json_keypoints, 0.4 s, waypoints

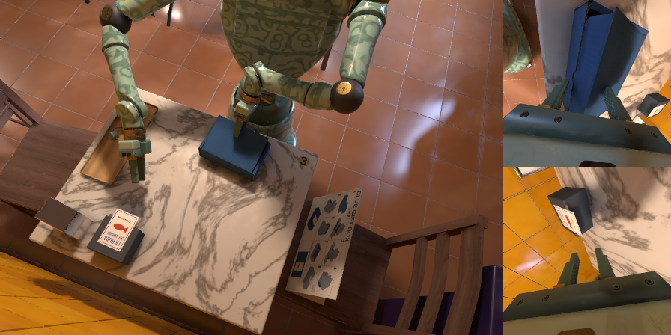R 618 -347 879, 82 22 -53, -56 15 -81, 31. L 357 -68 845, 40 -13 -91, 87 -26 42, 65. Base. Camera 943 -21 1857, -40 1 -92, -16 98 8
{"right": {"points": [519.3, -373.4, 942.8, 632.2, -350.8, 900.3, 603.3, -343.1, 858.6]}, "left": {"points": [308.6, -52.6, 953.9, 393.6, -79.4, 863.1, 319.9, -57.3, 827.2]}, "base": [0.0, 0.0, 0.000]}

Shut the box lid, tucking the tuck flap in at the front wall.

{"right": {"points": [565.2, -374.8, 935.8, 680.3, -358.6, 897.3, 655.6, -352.8, 856.2]}, "left": {"points": [327.1, -59.3, 947.6, 390.3, -79.5, 835.7, 295.3, -50.9, 821.8]}, "base": [-0.1, 0.1, 0.000]}
